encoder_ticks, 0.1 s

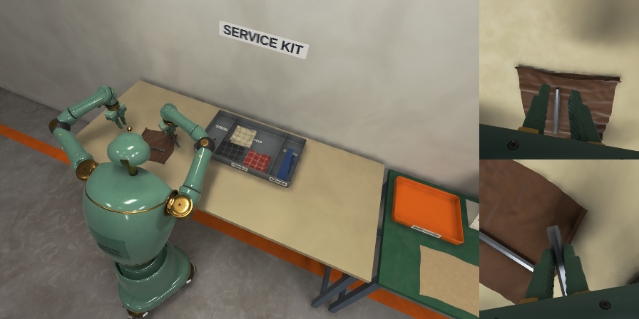R joints 125 1 -91 73 131 -98 -131, 579 86 99, 14 18 -97, 80 -59 1, 13. L joints 131 67 -85 107 164 -136 3, 481 328 152, -1 -13 -99, 100 -6 0, 23. Torso joints 149. Base. Camera -350 -621 1287, 60 17 -78, 36 -93 7
3473,2056,1011,2874,3541,934,554,13,3542,2809,1080,3264,3909,504,2080,23,149,0,0,2048

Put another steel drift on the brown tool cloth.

3473,2056,1013,2871,3543,931,551,7,3542,2809,1080,3264,3909,504,2080,23,149,0,0,2048
